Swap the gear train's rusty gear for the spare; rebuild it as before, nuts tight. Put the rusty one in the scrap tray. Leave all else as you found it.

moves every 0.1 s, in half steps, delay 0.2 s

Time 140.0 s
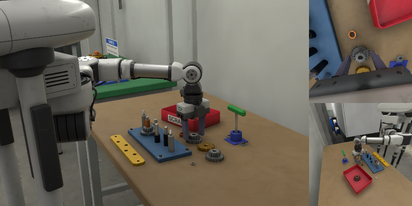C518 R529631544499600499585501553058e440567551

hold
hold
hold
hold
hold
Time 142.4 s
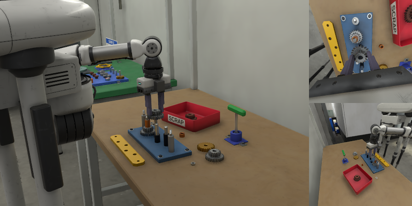C518 R496608549499600500584501554038e407558542

R500506500500496500500
R500510500500496500500
R500512500
R500522500
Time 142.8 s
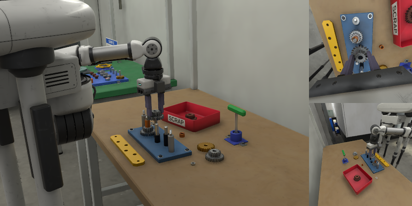C518 R496609549499600500583501555038e407558542

R500532500
R500538500
R500538500
R500532500
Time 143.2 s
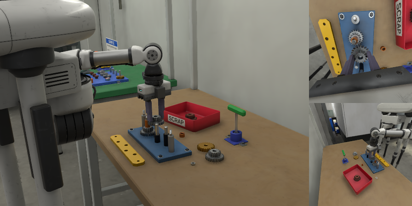C518 R496615549499600499583501556038e407560542

R499524502
R499518502
R499516502
hold
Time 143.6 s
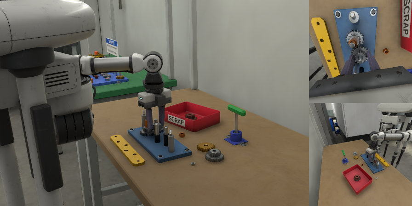C518 R496622549499600499583501556038e407564543

hold
hold
R500502500500500500521
hold
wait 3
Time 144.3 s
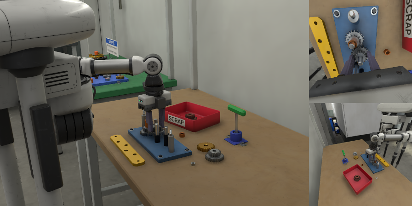C518 R496623549499600499583501556038e407565543

hold
hold
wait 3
R500484500
R500466500
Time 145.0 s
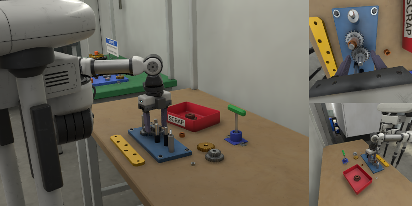C518 R496624549499600499583501556059e407565543

R500448500
R502440501500500500497
R518444506500502500500
R541458512500506500490
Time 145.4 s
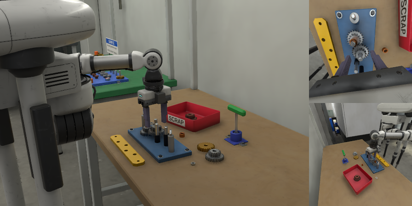C518 R496617549499600499583501556059e407562543

R568480520500512500500
R587500524500516500494
R583526523500518500500
R565550520500516500497
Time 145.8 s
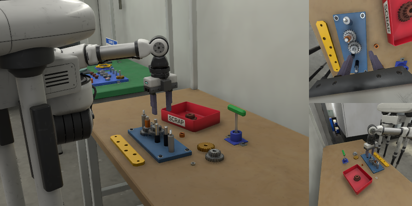C518 R502608551499600499585501553049e415558545

R542570514501512498500
R522578507501508498500
R510566503
R502542501
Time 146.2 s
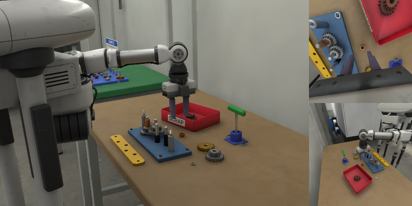C518 R518615556498600499590502543040e429562549

R500520500
hold
hold
hold
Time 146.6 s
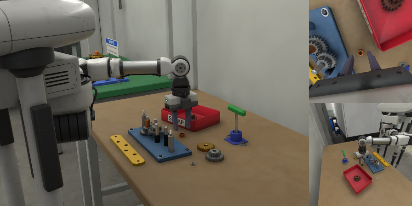C518 R520628556499600500591501541040e430567550

R499514502
R500526500
R500530500
R500526500500502500500
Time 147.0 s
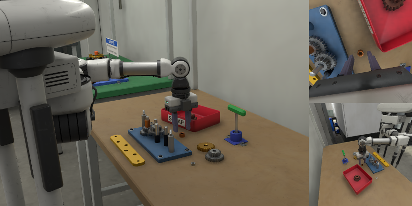C518 R520630556499600500591501541040e430568550

R498516499
hold
hold
R502500501500500500469
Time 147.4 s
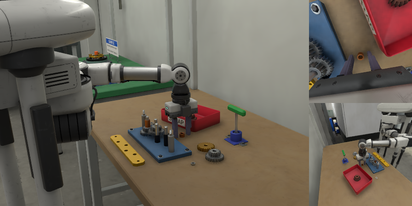C518 R519634556499600500592501540040e430570551

hold
R500500500
hold
hold
hold
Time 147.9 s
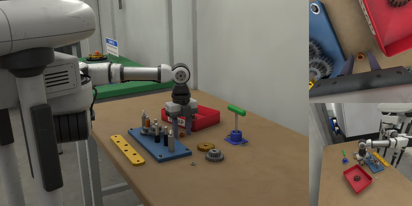C518 R520634556499600500592501540037e430570551

hold
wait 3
R500480500
R500458500
R496430499e495474496
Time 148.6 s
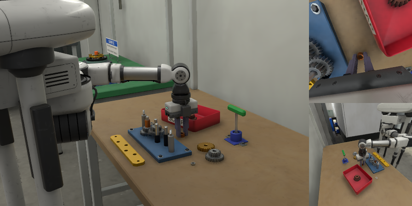C518 R520634556499600500592501540018e430570551

R492414497
R486410495
R476418492
R451442485
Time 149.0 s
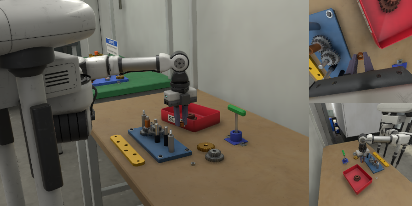C518 R519621556499600500592501540018e429565550

R427468480
R413490476
R415504475
R442516483
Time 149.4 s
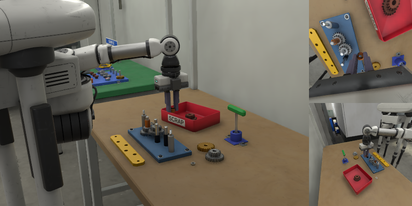C518 R509608553499600500592501540018e420559547

R472524491
R490518497
hold
R500500500
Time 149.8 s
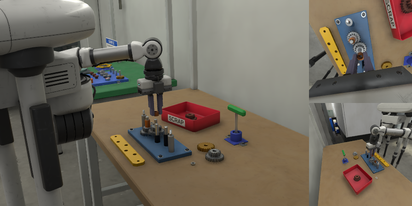C518 R497610549499600500592501540018e408561543

hold
R502502501
R502504501
R500508500
R501514498
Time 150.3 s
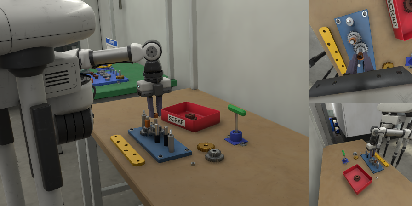C518 R496611549499600499592501540018e407561543

R500518500
R502522501
R500526500
R500526500
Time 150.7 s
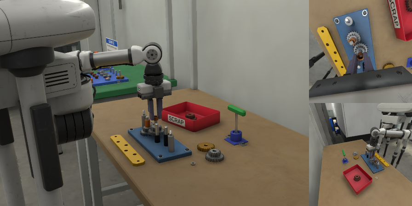C518 R496614549499600500592501540018e407563543

R499522502
R500512500
hold
hold
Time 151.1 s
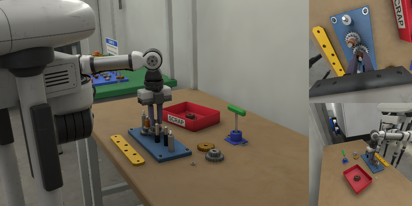C518 R496619549499600499592501540018e407565543

R500502500500500500522
hold
hold
hold
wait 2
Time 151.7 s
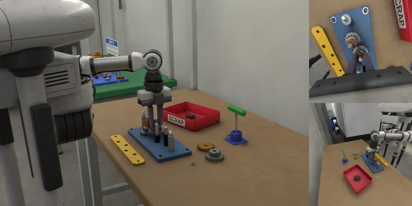C518 R496620549499600499592501540028e407565543

hold
hold
R502490501
R500480500
R500466500
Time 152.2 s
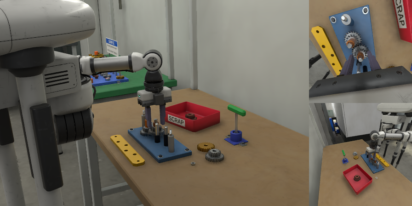C518 R496620549499600499592501540040e407565543

R502458497
R517456485
R534464468500500500505
R557478448
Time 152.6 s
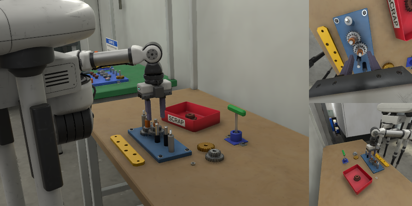C518 R497612548499600499592501540040e407562543

R574494433500500500508
R583502425
R584502423500500500504
R583502425
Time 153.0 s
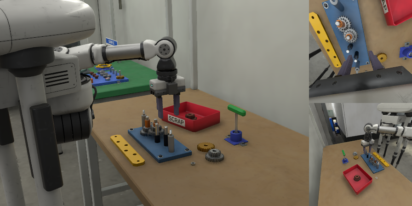C518 R510608537499600500592501540048e419557546

R584504426498500499503
R580518428
R574536433498500499503
R565552441
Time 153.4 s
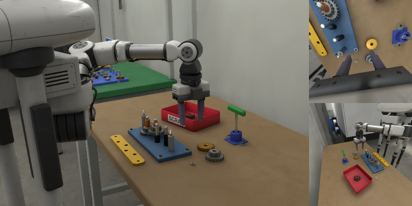C518 R528609521499600500592501540055e440554548

R555560451
R536554470
R517540485
R504520495
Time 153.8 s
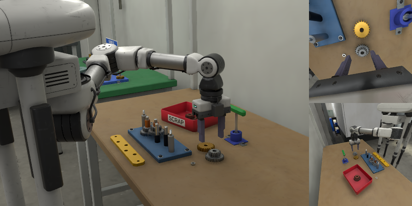C518 R541620510499600499592501540058e458557548

R500506500
hold
R500500500
R500502500500498500500
R500514500500494500500
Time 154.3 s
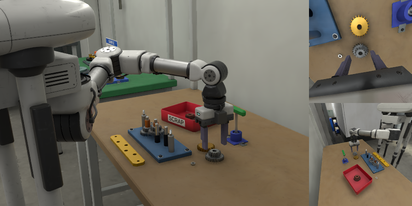C518 R542624509499600499592501540058e461559548

R501526498500492500500
R501530498500494500500
R500526500
hold
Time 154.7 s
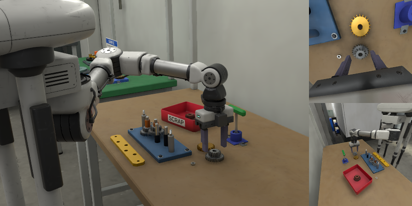C518 R542627509499600499590501543058e462560548

R500504500
hold
R500500500500500500469
hold
R500500500
hold
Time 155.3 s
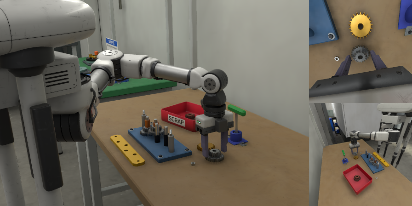C518 R542630509499600500590501544058e462562549

hold
hold
hold
hold
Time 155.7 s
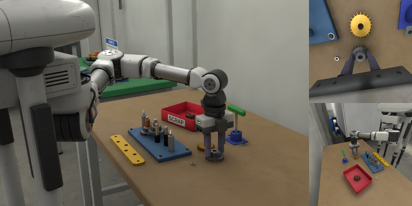C518 R542630509499600500590501544038e462562549

R500482500
R499460502
R490434507
R476418515
R461412525
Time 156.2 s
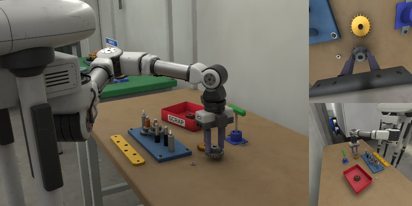C518 R542625509499600500590501544038e461560548

R447418533
R434438543
R424460550
R417480555
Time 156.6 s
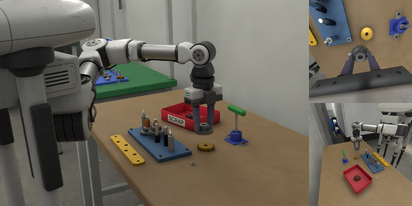C518 R533608515500600499590501544038e451552548

R413492557
R412496559
R413498557502502501500
R419500554
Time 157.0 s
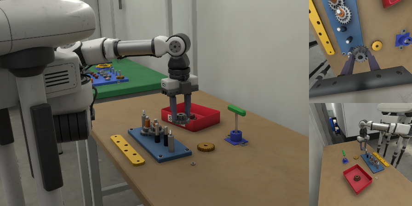C518 R515604526500600499590501544038e430553547

R431506548
R453516532
R478522516
R494514505
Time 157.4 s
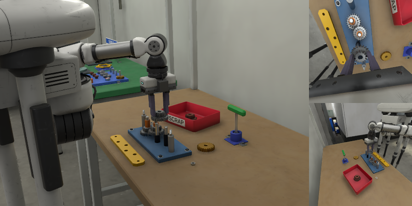C518 R499605537500600500590500544038e411557543

hold
hold
hold
R500502500500498500500
R499506502
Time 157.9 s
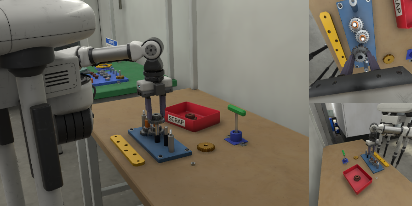C518 R497608538499600500590501544038e408559542

R499510502
R500514500
R500524500
R499538502
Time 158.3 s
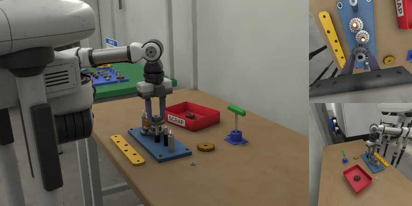C518 R497609538499600500590501544038e408560542

R499534502
R500526503
R500522503
R500518503
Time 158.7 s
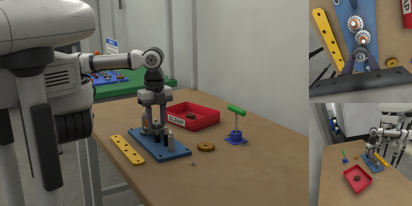C518 R497616538500600499590501544038e407563543

R500510503
hold
hold
R500498500
hold
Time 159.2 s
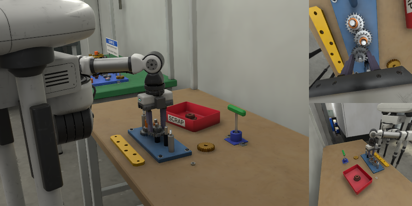C518 R497619538499600500590501544038e408565543

hold
hold
R500500500500500500521
hold
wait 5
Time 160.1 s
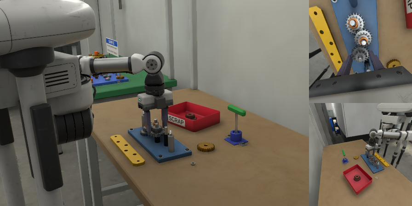C518 R497619538499600500590501544058e408565543

hold
R499492502
R500482503
R500468503
R503458500500500500503
R520456493
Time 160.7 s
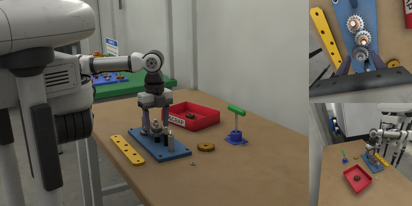C518 R497618538499600500590501544059e408564543

R543464487500500500507
R570480481500502500500
R592494475499504502505
R605502472
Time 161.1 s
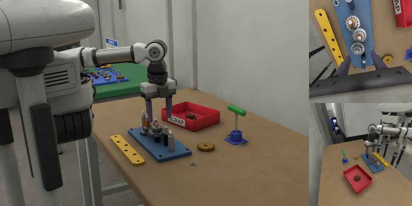C518 R500610537499600500590501544060e412559544

R605508472500502500506
R596528473501504498500
R584550476
R566568483500502497500
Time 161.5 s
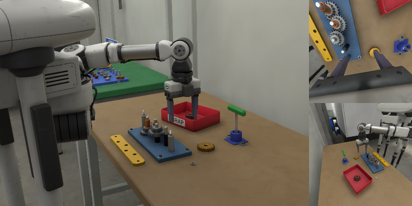C518 R520609532498600499590502543076e435556549

R547574488
R525562494
R508542499500502500503
R500520500
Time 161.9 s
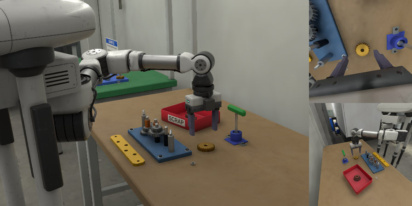C518 R537622528499600499591501541077e450562550

R499508502
hold
hold
hold
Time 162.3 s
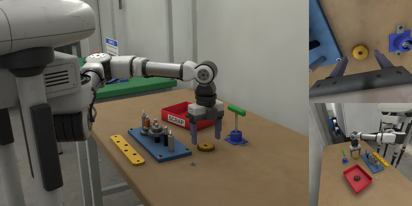C518 R538628527499600499592502540080e451565551

hold
R500514500500488500500
R500526500500478500500
R500532500500484500500
R498528499500492500500
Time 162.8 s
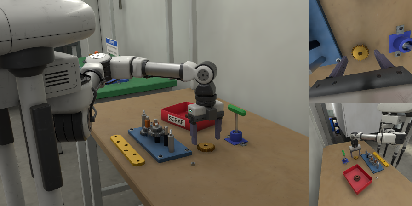C518 R538629528499600499590501543080e451565551

R498516499
hold
R500500500
R500500500500502500467
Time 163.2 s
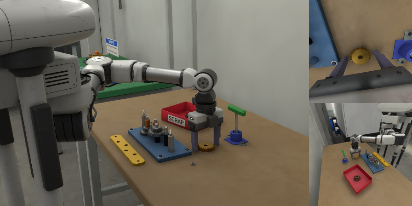C518 R538634528499600499586501550080e451567551

hold
hold
hold
hold
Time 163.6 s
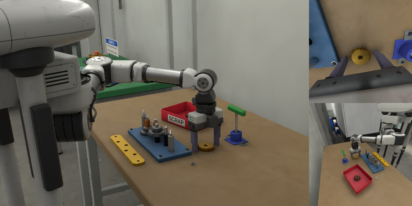C518 R538634528499600499587501550078e451567551

hold
hold
hold
R500480500
R497456500
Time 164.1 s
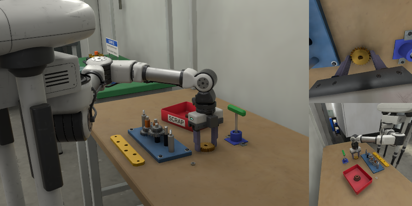C518 R538634528499600499587501550058e451567551

R489430501
R476412502
R459406501500498500500
R440412502
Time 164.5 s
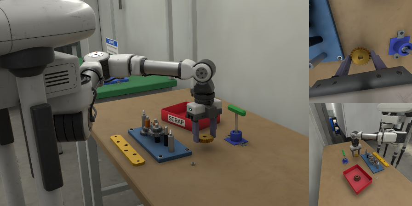C518 R536624528499600499587501550058e450563550

R420440506
R403468509
R399492511
R408504508500498500500
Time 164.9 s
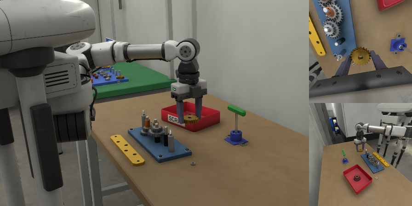C518 R522608529499600500586501550058e437555549

R436516504
R468522503
R489518501
hold
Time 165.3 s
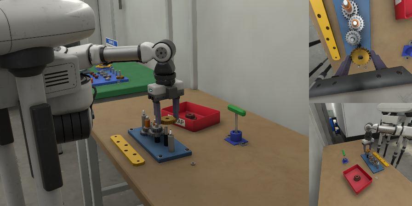C518 R506610530500600500586501551058e418557545

hold
hold
R502502501500502500500
R499506502
R500512500
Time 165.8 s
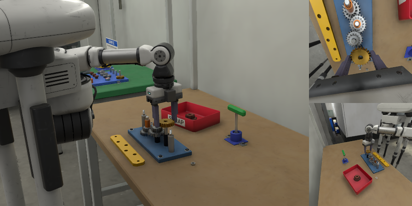C518 R505611530499600499586501551058e416558545

R500516500
R500522500
R499524502
R499524502
